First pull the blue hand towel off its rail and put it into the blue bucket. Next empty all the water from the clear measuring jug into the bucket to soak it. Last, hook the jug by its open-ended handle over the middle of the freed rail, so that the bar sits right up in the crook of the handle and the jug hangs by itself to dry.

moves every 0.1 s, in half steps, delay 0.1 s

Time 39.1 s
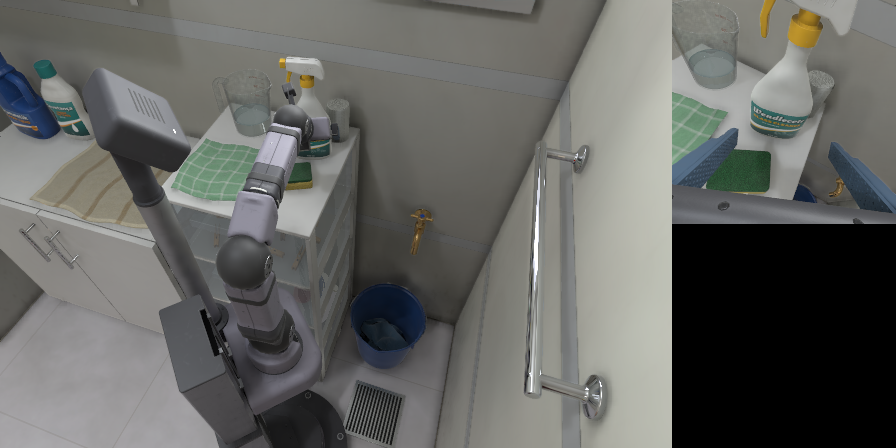C550 R479676478503570572600491504128e464644354

R387472524502478510500
R388482532504478511500
R394494545507480509500
R404506558507482509500
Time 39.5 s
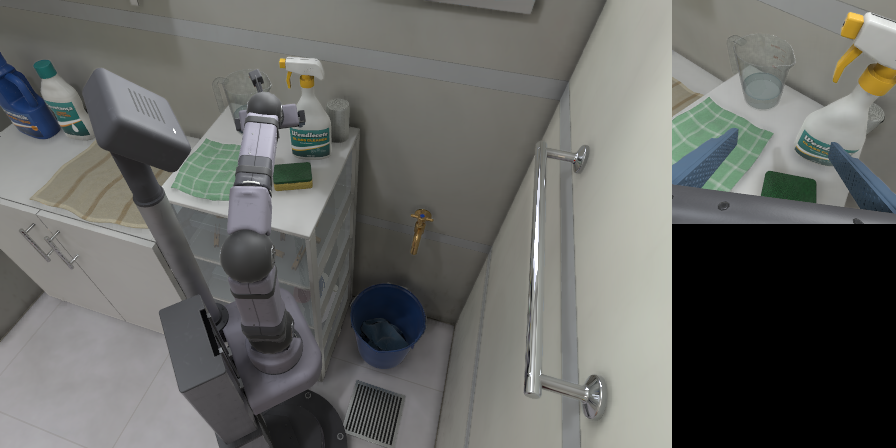C550 R458671483489568573598497517128e465644358

R420524575507486507500
R439538584507492507500
R460552589507496505500
R479558588508498503500
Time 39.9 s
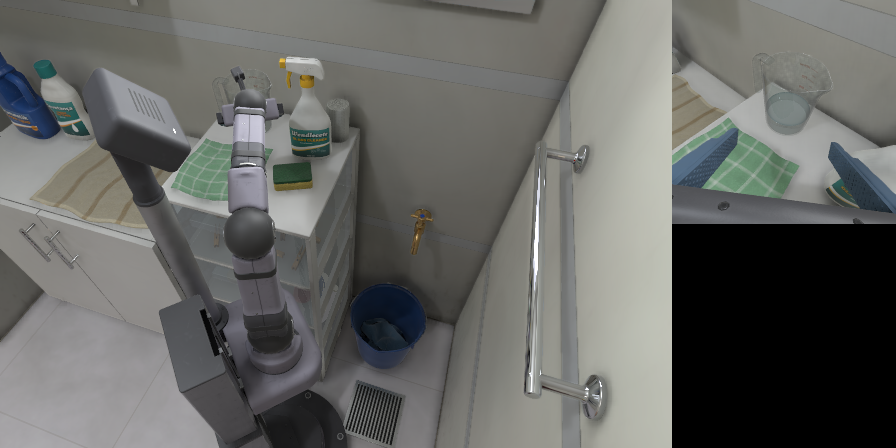C550 R442677499480564574597501525128e464644370

R495558576508500501500
R503548561506502501500
R508534540504504499500
R507522523
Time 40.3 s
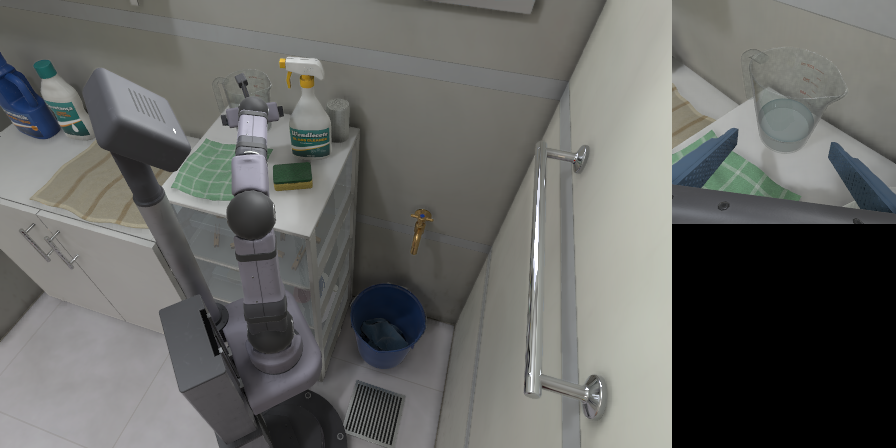C550 R440689515480561577597501525128e463648383

R502512510
hold
R502500500
hold
hold
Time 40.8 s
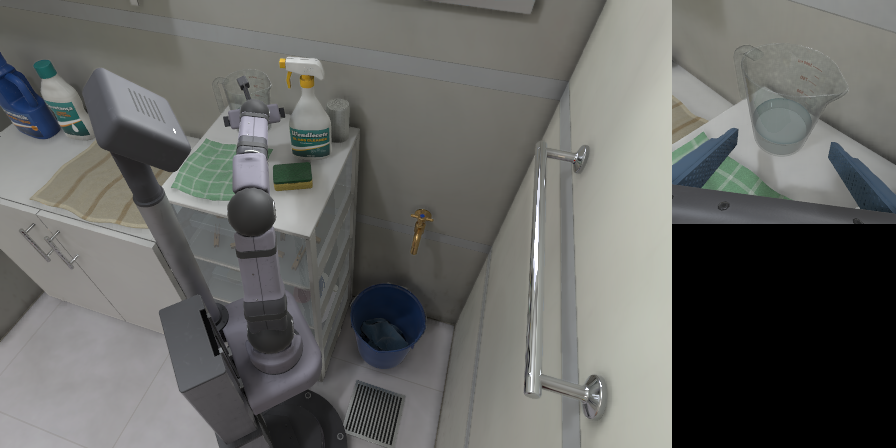C550 R441691517481560577597500524128e462648386

hold
R499502504
R497506510
R493514519
R490520527
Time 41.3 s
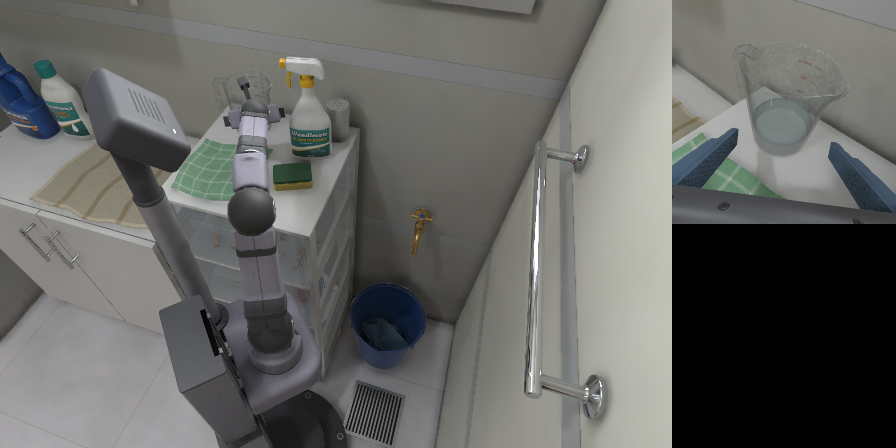C550 R441692518481561577597500524128e462649387

R487528534
R486530538
R486530538
R489526535
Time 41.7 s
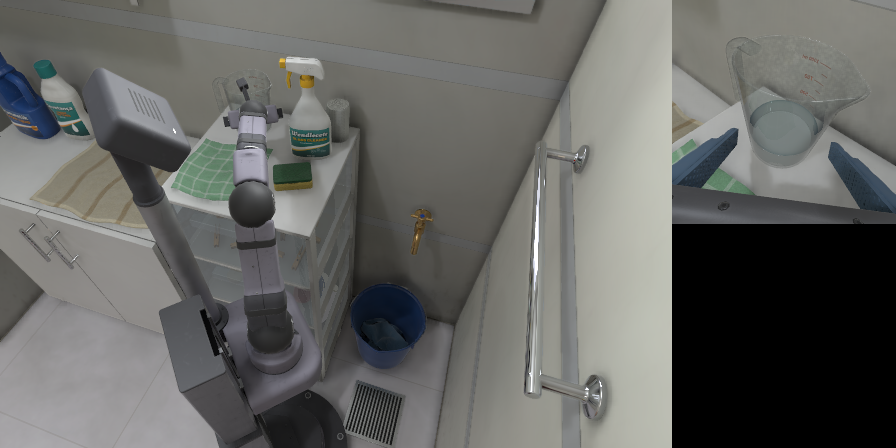C550 R438697526481561577597500524128e461652394

R492522529
R492518525
R494518523
R494518523
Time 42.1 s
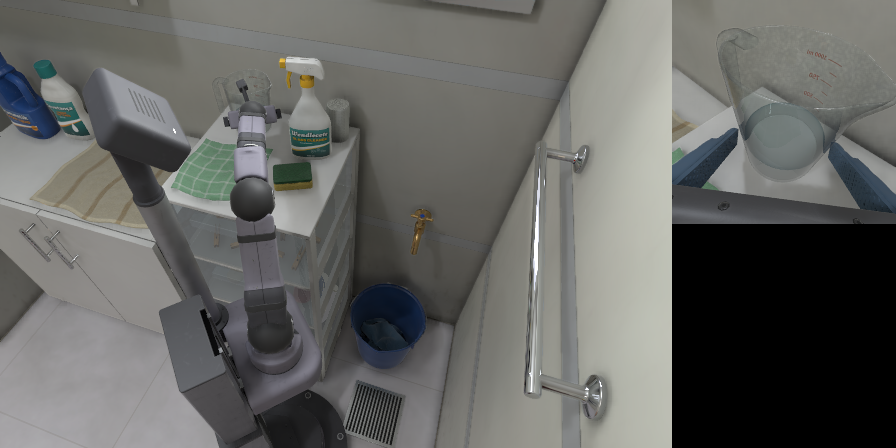C550 R436703532481561577597500524128e459657402

R494518523
R495518521
R495516519
R496512516
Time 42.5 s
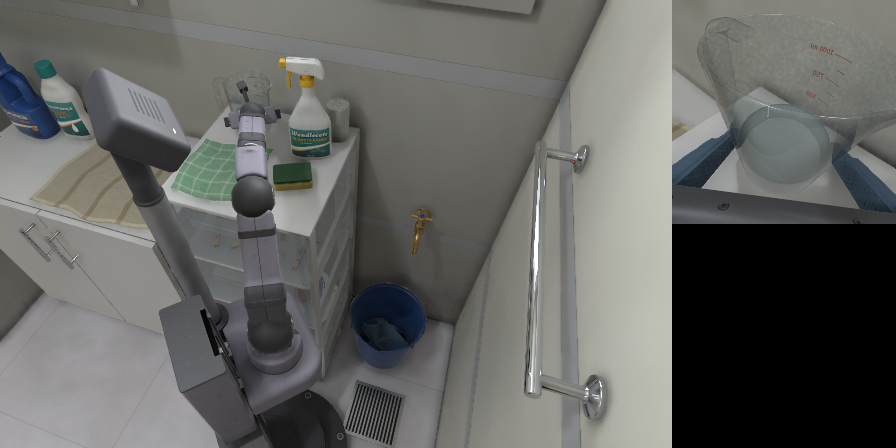C550 R435706537481561577597500524128e459660406

R497508510
R499504506
R499502504
hold
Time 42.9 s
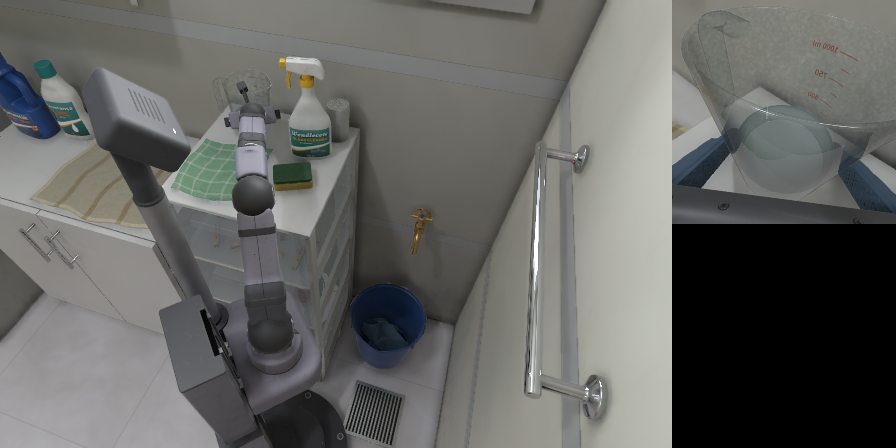C550 R435708539481561577597500524128e458662408

hold
R500500498502500500460
R500500498502500500460
R500500500500500500490
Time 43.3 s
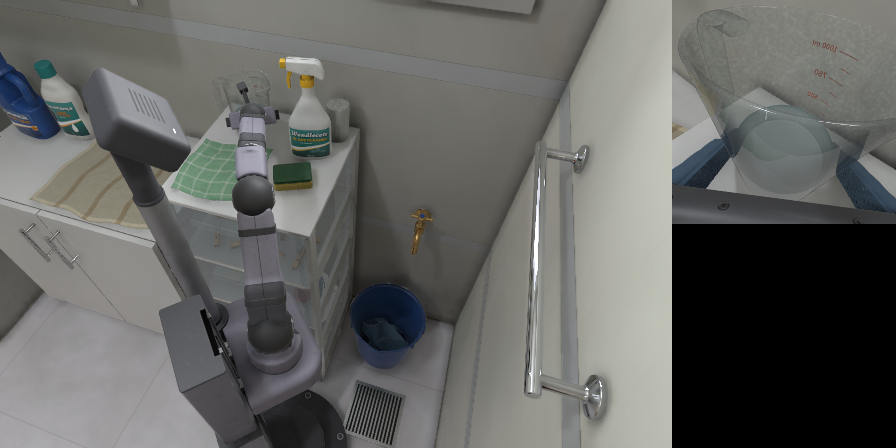C550 R435708539481560578597500524121e458662408

R500500500500500500490
R500500500500500500490
hold
hold
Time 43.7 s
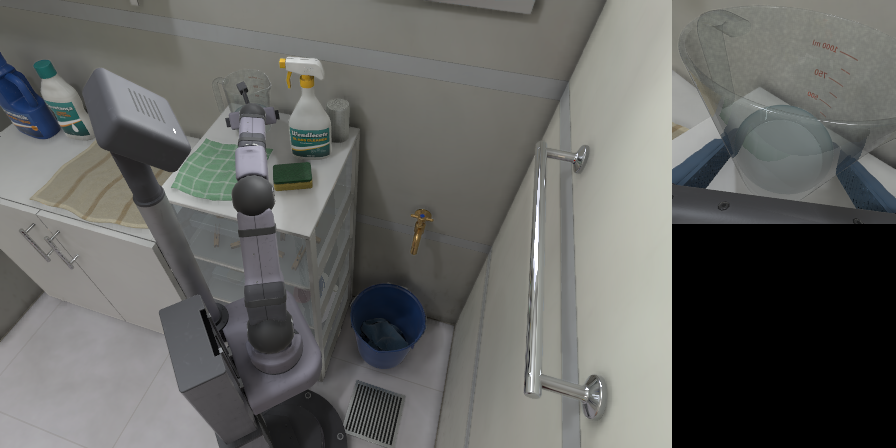C550 R435708539481560578597500524121e458662408

hold
hold
R500496498
R501490494
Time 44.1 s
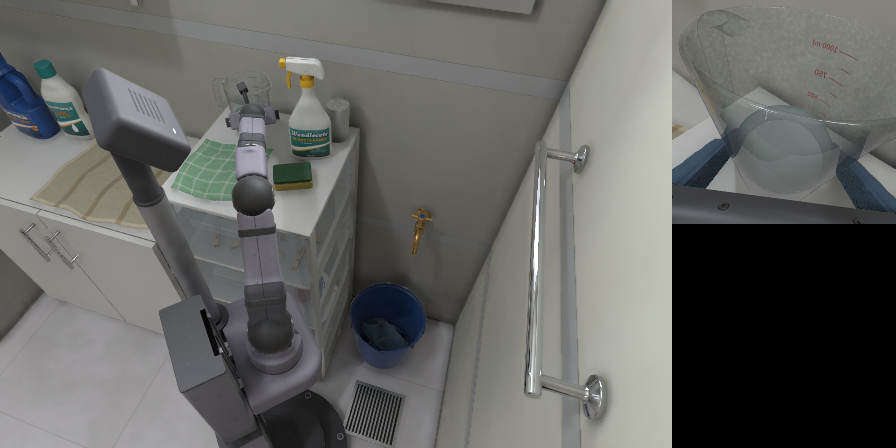C550 R435708539481560578597500524121e458662408

R502478488
R503466480
R501456466500498500500
R501448452
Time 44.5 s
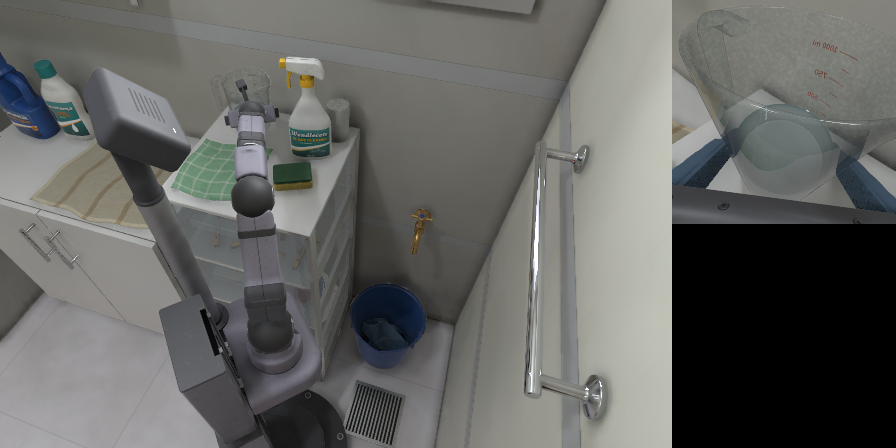C550 R435704536481560577597500524121e459660406

R502444434500496500500
R502448419500492500500
R507450412500492500500
R516454409500494500500
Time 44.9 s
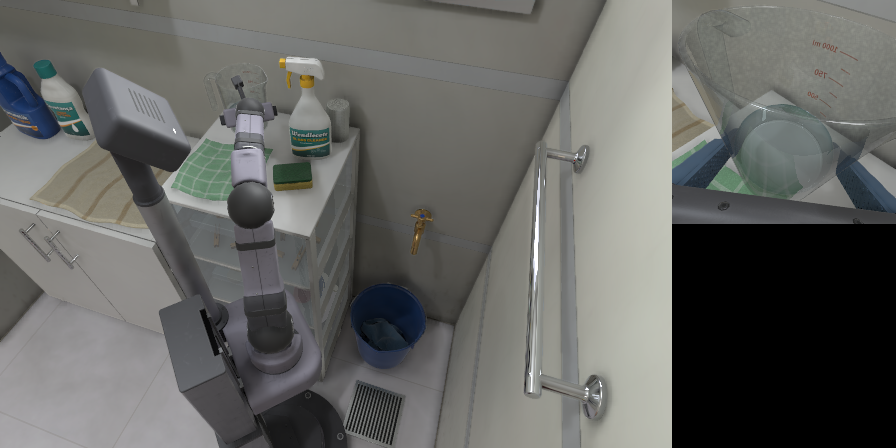C550 R435693521478560577596499528121e461652393

R524458409500494500500
R529464411500492502500
R537468413498492502500
R545472414498494502500
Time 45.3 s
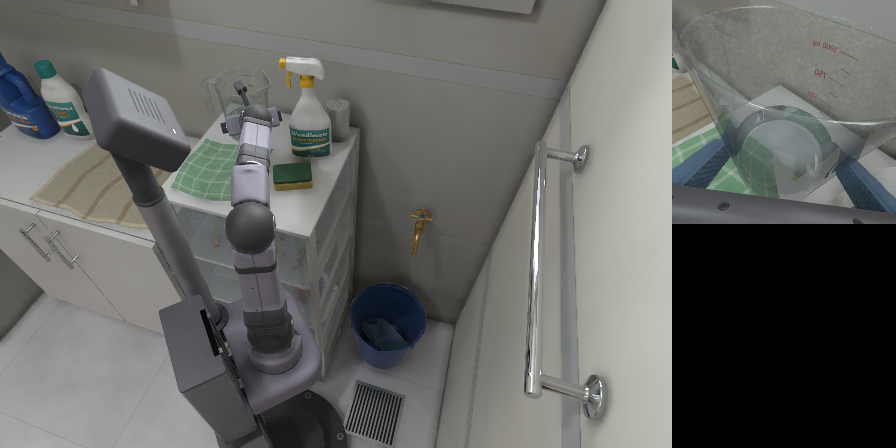C550 R440685502473560575594500533121e464645374

R555476417498494500500
R562484422500494500500
R573492432500494500500
R580498441500494500500
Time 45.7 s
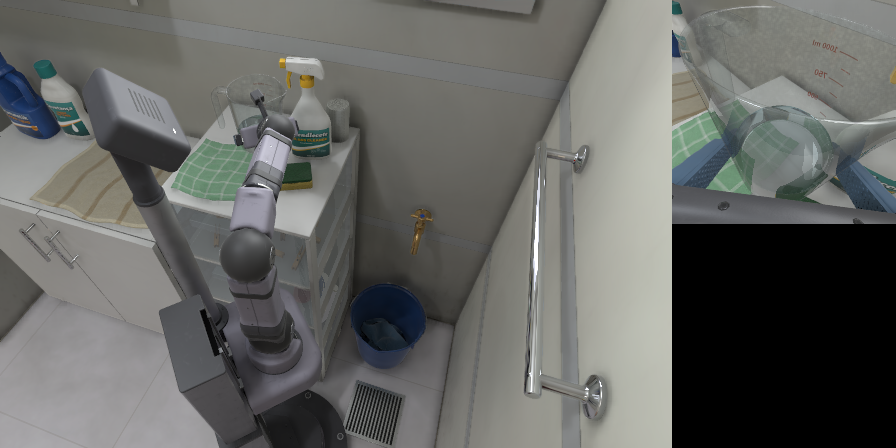C550 R452680484470560574593500538121e465644358

R588504453
R593510461
R596516470
R597520476
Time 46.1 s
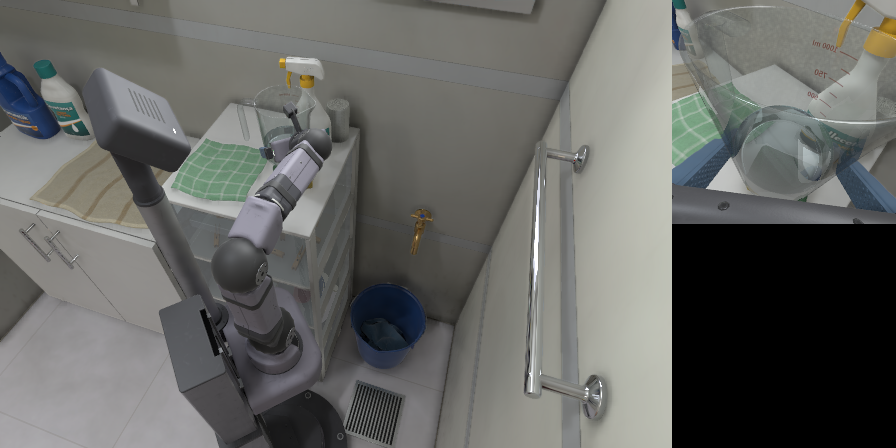C550 R471682474468560573592500540121e462644353

R598526478
R598528478
R594530478
R593536475
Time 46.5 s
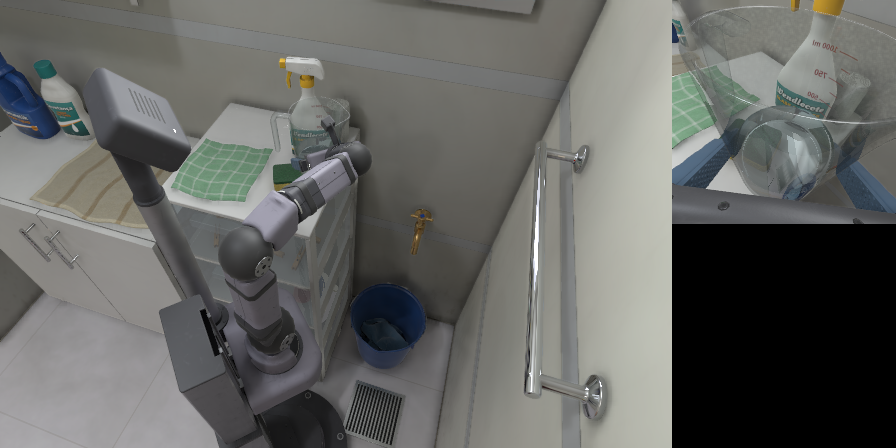C550 R494688469468560573592500540121e465644360

R589540475498502500500
R587542473
R585544472
R583548470
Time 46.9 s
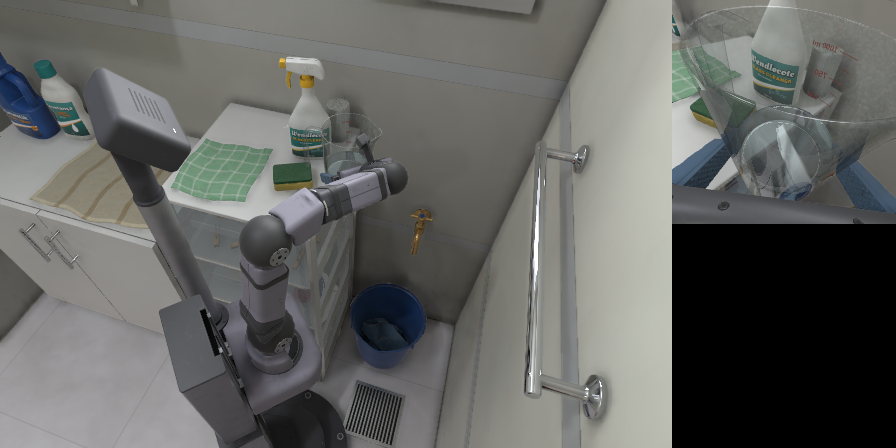C550 R510696464468561573592500540121e471644365

R578550467500500502500
R572552468
R561550473500498500500
R548542479500496498500
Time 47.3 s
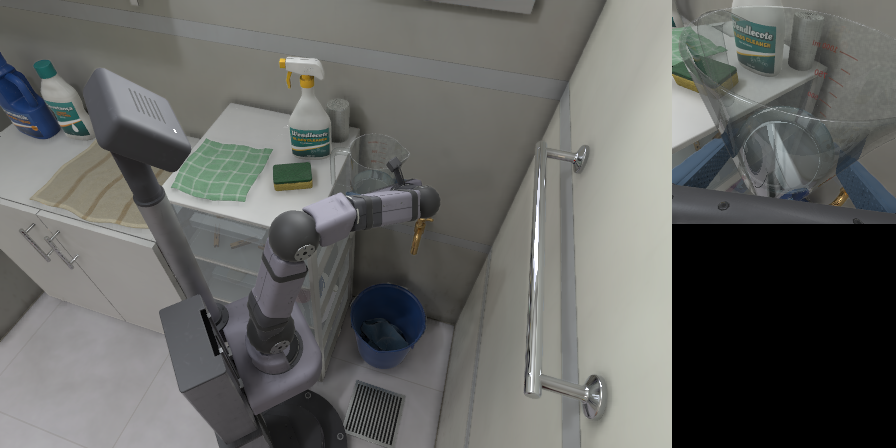C550 R527708457467560573592501540121e483647370

R531530484500496498500
R518518491
R509508495
hold
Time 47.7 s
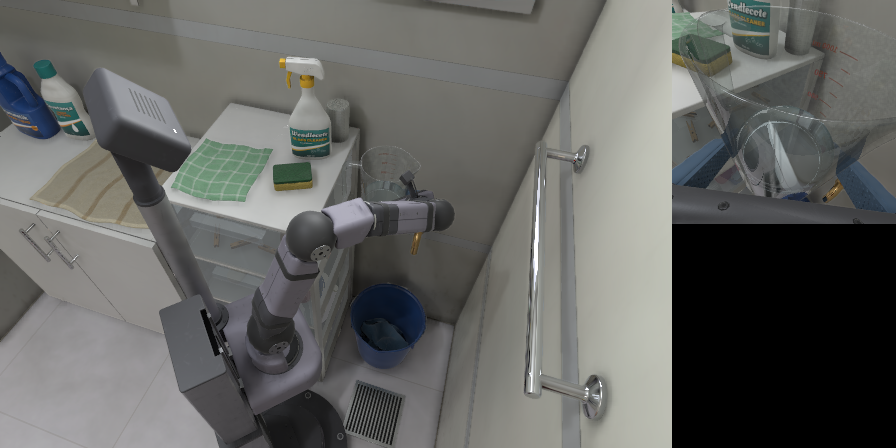C550 R533714454467560572591500542121e491649372

hold
hold
hold
hold
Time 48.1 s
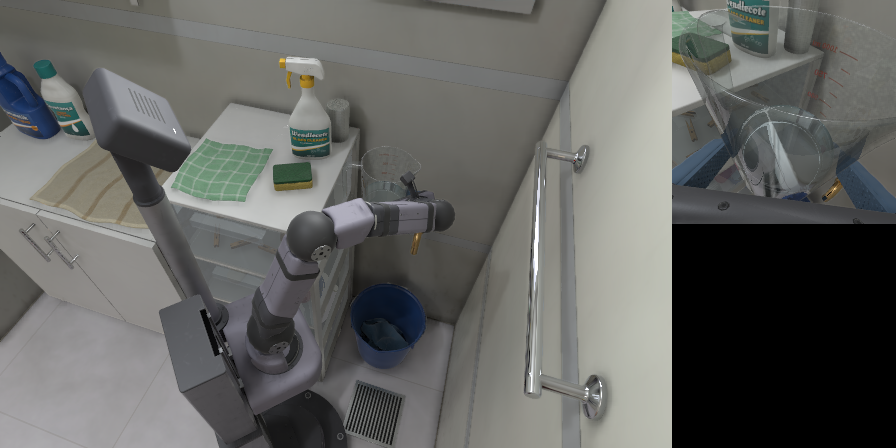C550 R533714454467561572591500542121e491649372

R498502500
R498508500e500510500
R500516500e500522500
R500524498e500530500
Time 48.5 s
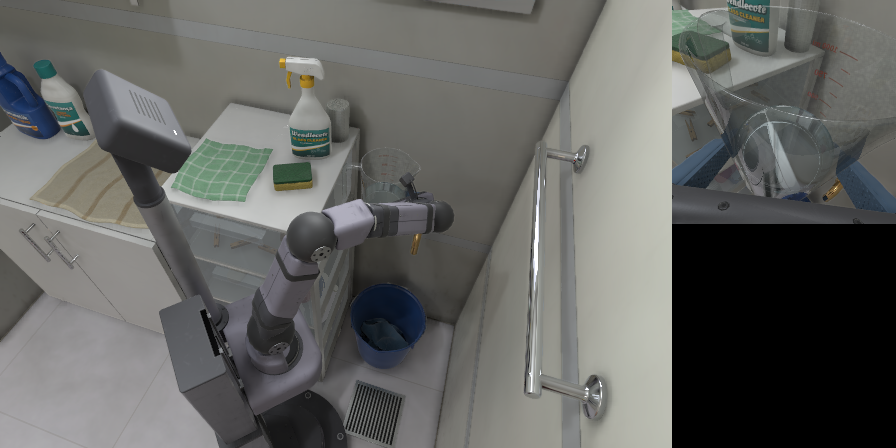C550 R533716455467561572591500542121e491650372

R500532498e500534500
R500538498e502540500
R500544500e502542500
R500552500e504544501
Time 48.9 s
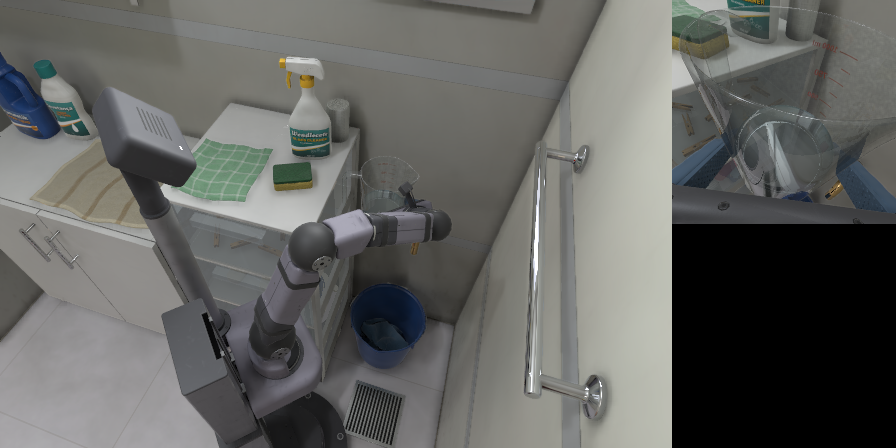C550 R533723454467561572591500542121e491657372

R500548500e502544500
R500540500e500544500
R500538500e500542500
R498542498e500542500
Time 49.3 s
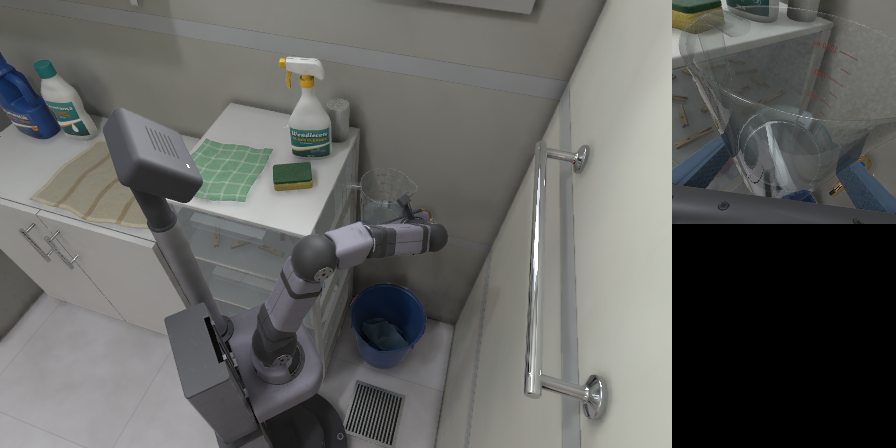C550 R533734455467561572591500542121e491667372

R498540498e500542500
R500538498e500542500
R500538500e500542500
R500540500e500542500
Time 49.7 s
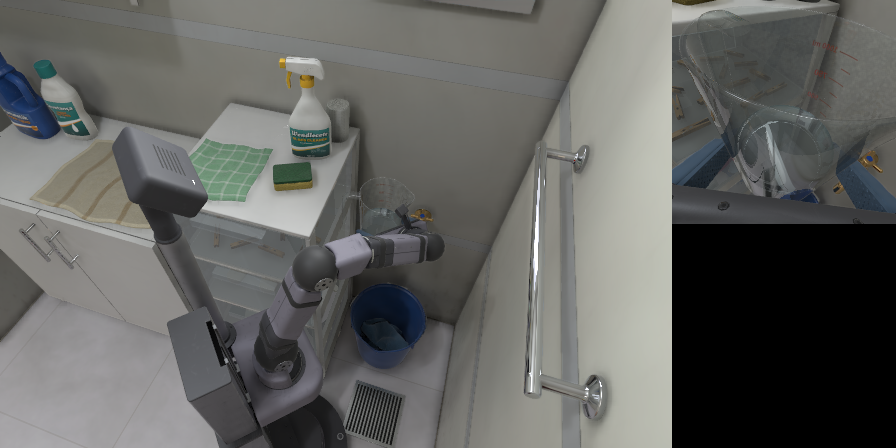C550 R533743454467561572591500542121e491676372

R500540500e500542500
R500540498e500542500
R500538498e500542500
R500540500e500542500
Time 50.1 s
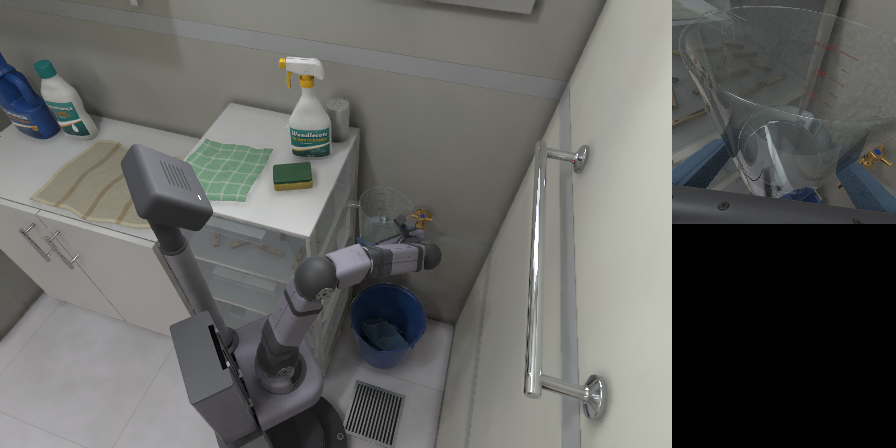C550 R533752454467561572591500542121e491685372

R500538500e500542500
R498540500e500542500
R500540498e500542500
R500540498e500542500
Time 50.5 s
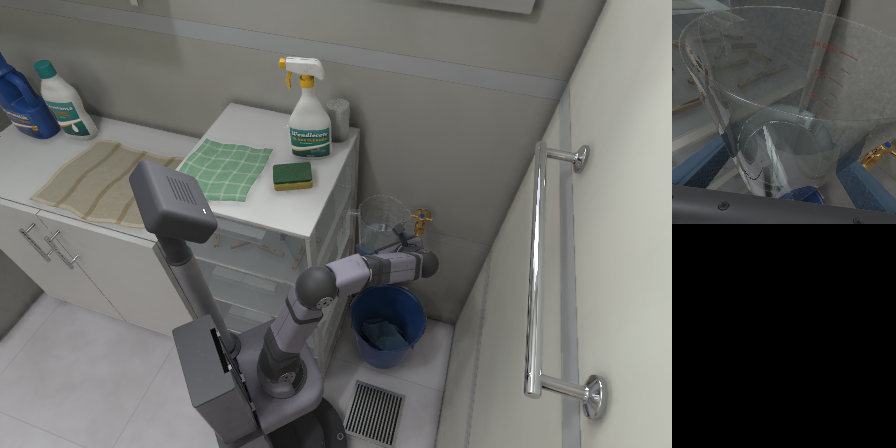C550 R533761455467561572591500542121e491694372

R500538500e500542500
R500538500e500542500
R500540500e500542500
R500540498e500542500
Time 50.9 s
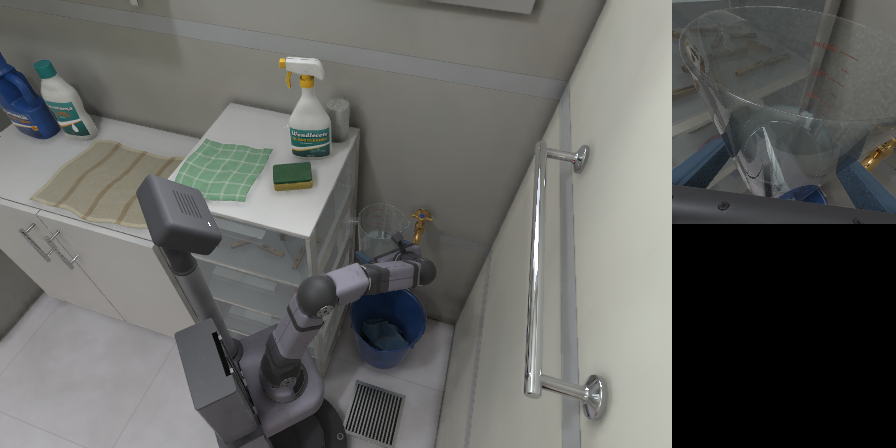C550 R533770455467561572591500542121e491703372

R498540498e500542500
R500540500e500542500
R500540500e500542500
R500538500e500542500
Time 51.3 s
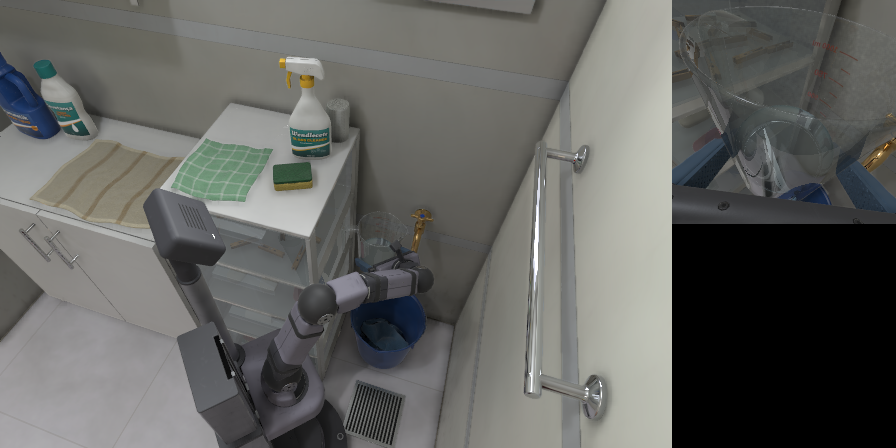C550 R533780455467561572591500542121e491712372

R500538498e500542500
R500540500e500542500
R500540500e500542500
R498536500e500542500
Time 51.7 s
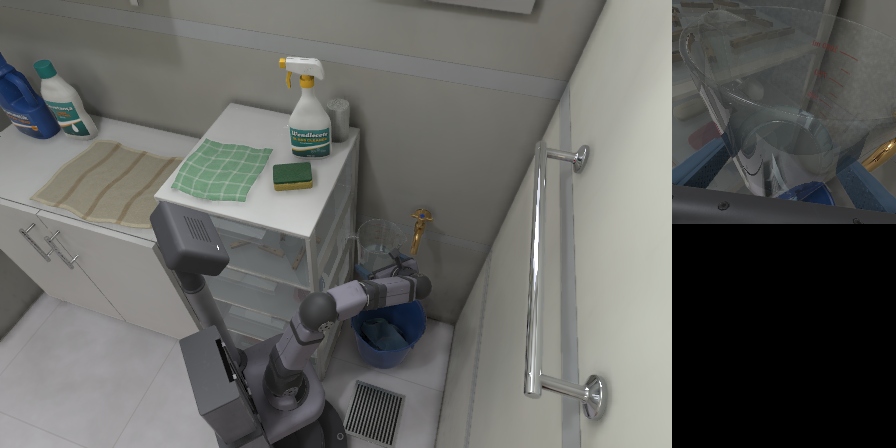C550 R533789455467561572591500542121e491722372

R500526498e496540497
R500518498e498530498
R500512500e500516500
hold
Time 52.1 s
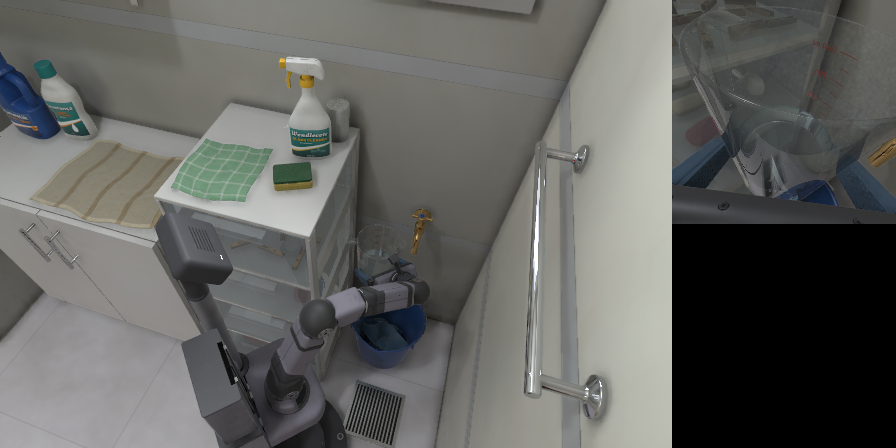C550 R533794454467561572591500542121e491730372

hold
R500500498
hold
hold
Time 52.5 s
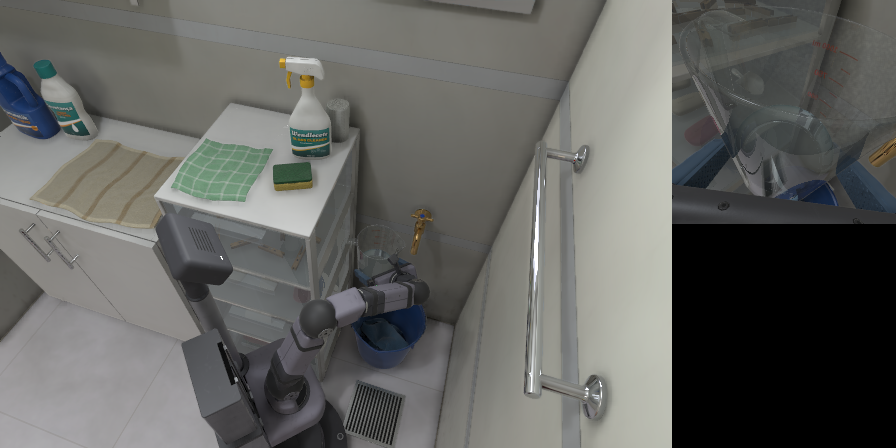C550 R533795455467561572591500542121e491730372

R498508498502498500500
R496520497502498502500
R495540495499496504500
R493556493499494504500
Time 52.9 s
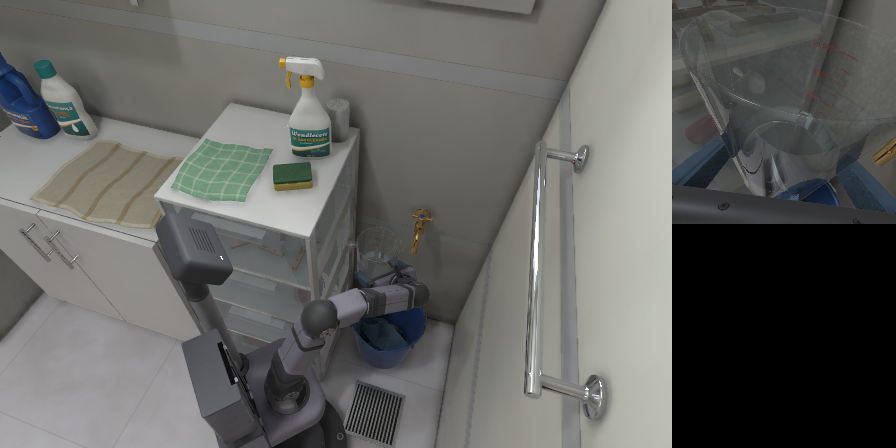C550 R533798454465560572590500543121e492731372

R491578491500490502500
R491590491500488500500
R495596491500484498500
R499598492501482496500
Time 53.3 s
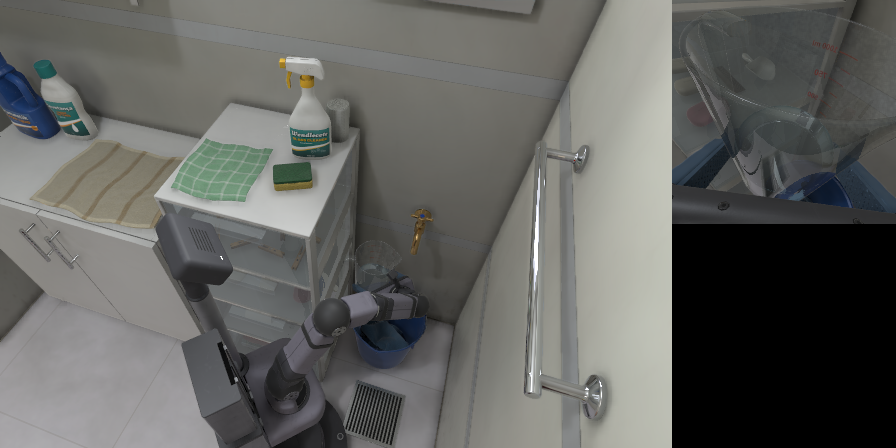C550 R531816453459560569587501550121e499734375

R505598493501482494500
R509600495501480494500
R510598500500480498500
R510598503498480502500
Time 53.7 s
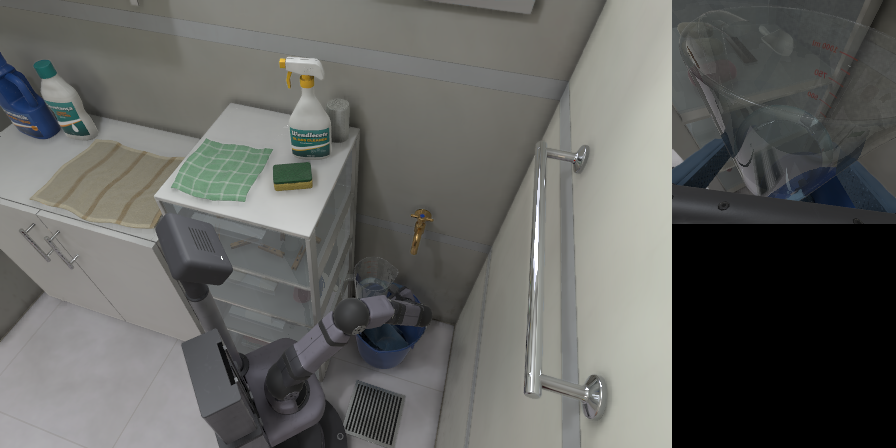C550 R533840452450561562577498564121e515749383

R509596505497482506500
R505596505494484511500
R500594502491488519500
R492590499488490527500
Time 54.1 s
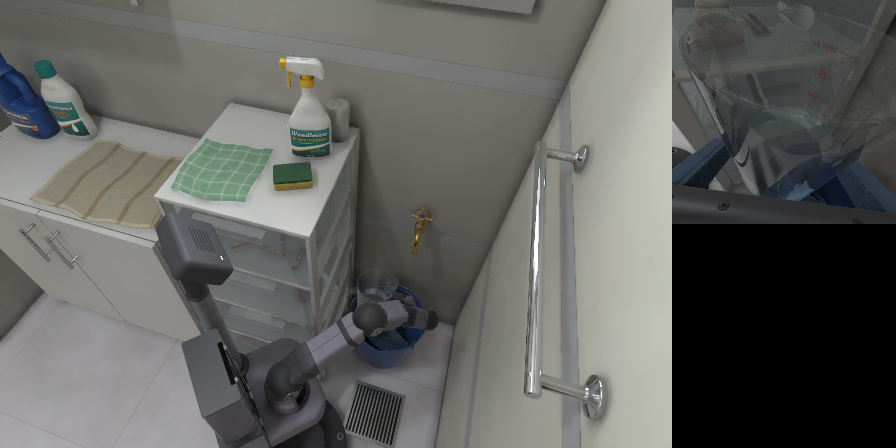C550 R534859453439559553569506573121e524764389

R485580494483492530500
R479568489481494530500
R476554482479496529500
R473548478477496529500
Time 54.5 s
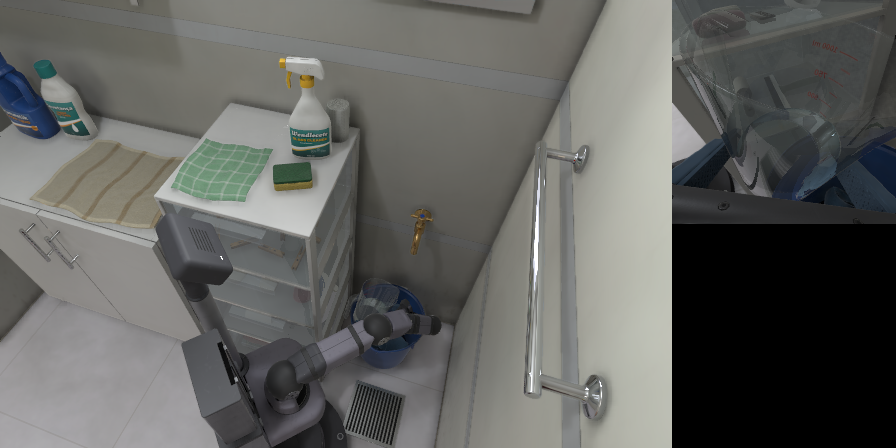C550 R530877450422548540559533574121e531796394

R469538477478496527500
R469530477476498527500
R471522479476500525500
R470516483478502523500
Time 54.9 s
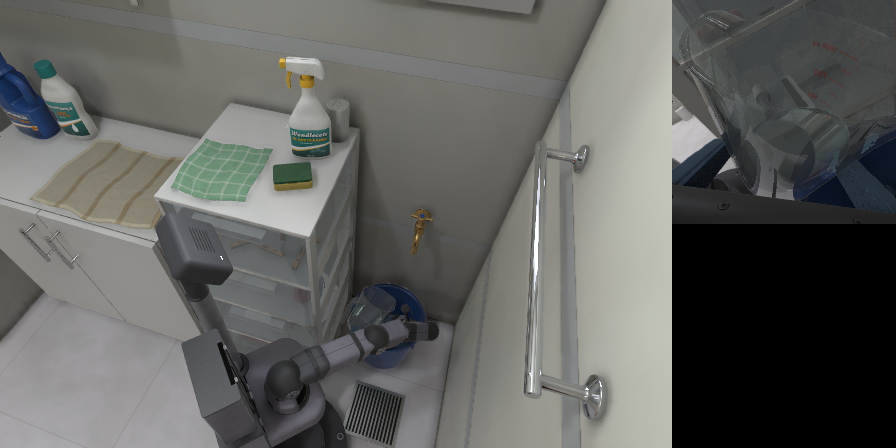C550 R524884446414539531549554568121e531810394

R471508492482506524500
R474504498484510524500
R479498505485512522500
R484494510487512518500
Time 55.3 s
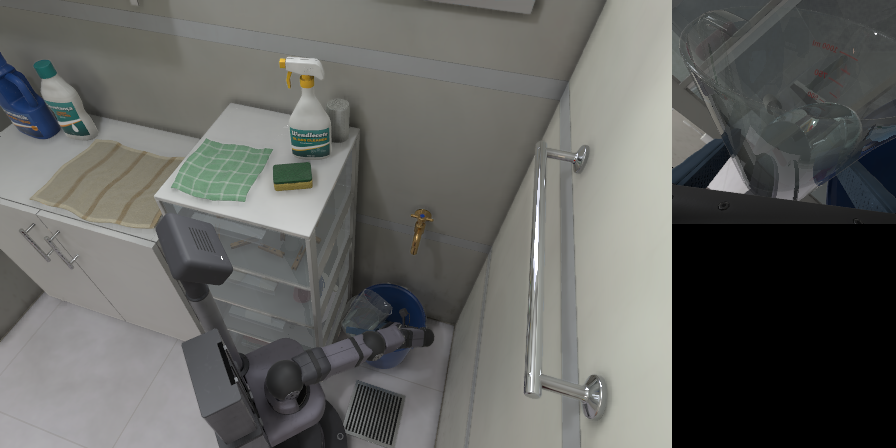C550 R518886444409528531541571557121e529819394

R488492512489514517500
R490492513490514515500
R494492511492510513500
R497492510494508511500
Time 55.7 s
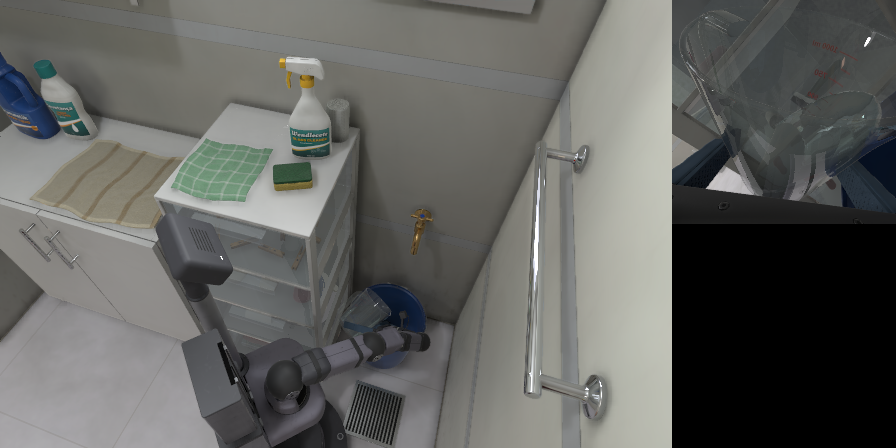C550 R515884447410520538537580546121e529820393

R497494508494508511500
R499494506495508509500
R499494506495508507500
R501494508497508508500
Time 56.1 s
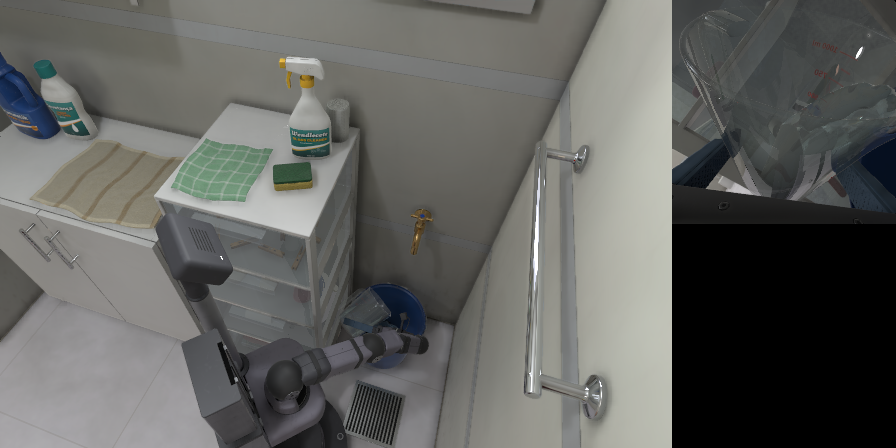C550 R515883448410514542533585541121e529821393

R501494508497506508500
R501492508497506510500
R501490508497508510500
R501492508497508508500
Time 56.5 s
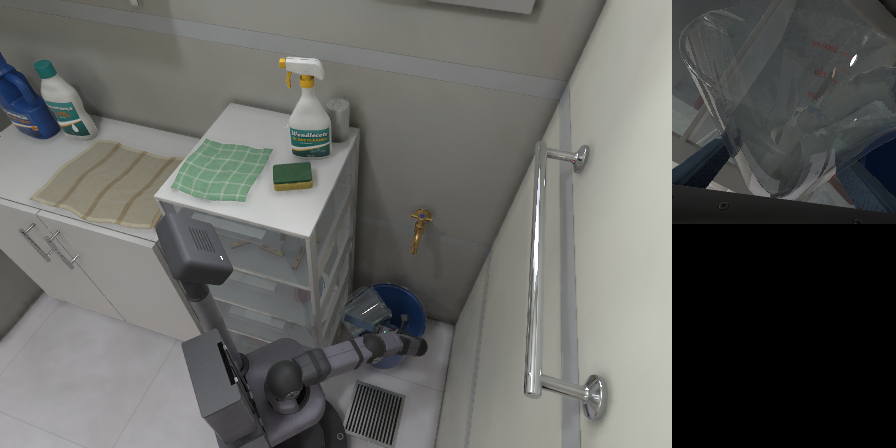C550 R515882450412509546529589536121e529822392

R502492510497508508500
R500492510497506508500
R500492510497506510500
R500492510497506510500
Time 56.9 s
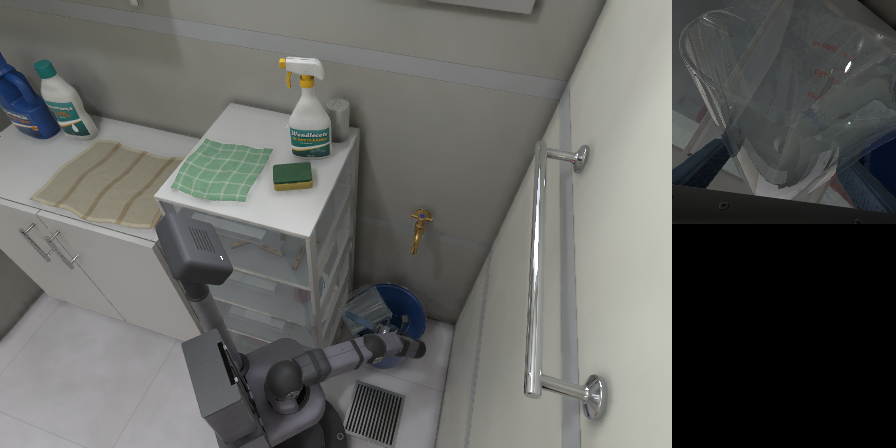C550 R515880452414505551525591532121e529821392

R502492510497508508500
R502492510497508508500
R502490510499508508500
R502490510499506510500
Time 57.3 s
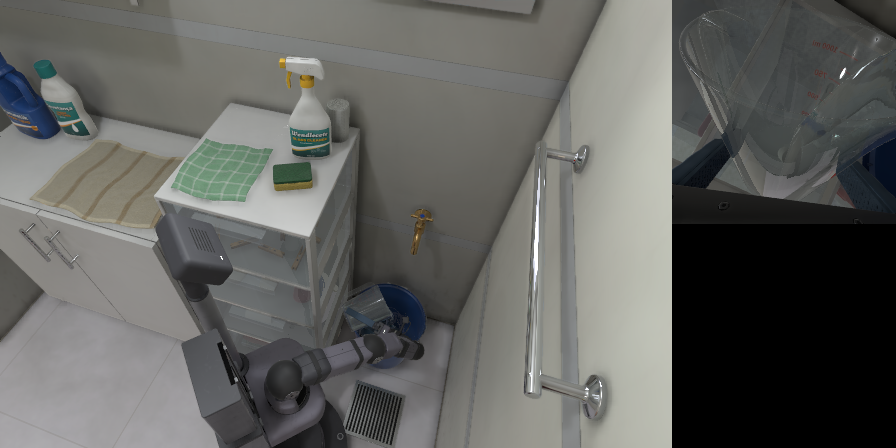C550 R515879454417501556520594528121e529821392

R502490512497506510500
R502492512497506510500
R502490512499508508500
R502492510499506508500
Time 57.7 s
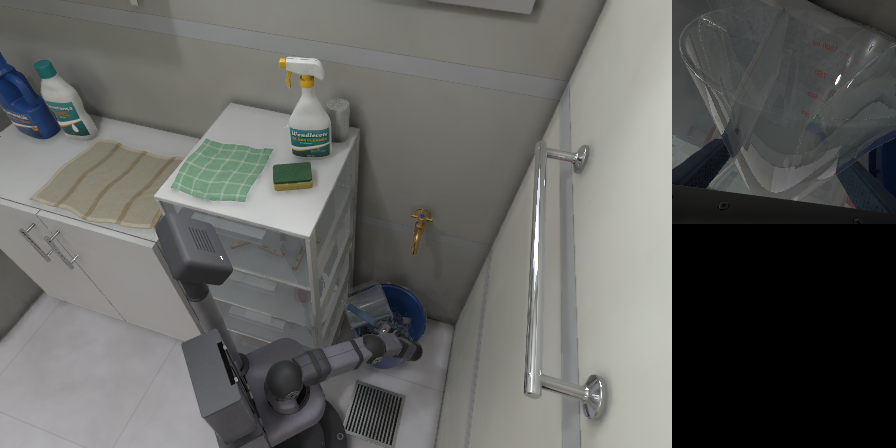C550 R516877457420496559514596526121e529822392

R502492512499506510500
R502492512497506510500
R502490512497508510500
R502490512499508510500
